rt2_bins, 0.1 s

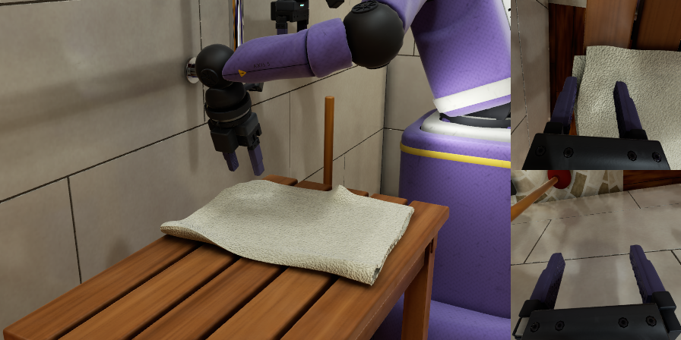R 370 72 644, 0 0 -100, 0 100 0, 68. L 293 377 500, -2 -36 -93, -100 2 1, 38. Camera -207 1156 808, 50 -80 -32, -85 -52 -2

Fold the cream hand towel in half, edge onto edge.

0 128 128 128 128 128 128 0 128 128 126 137 132 124 112
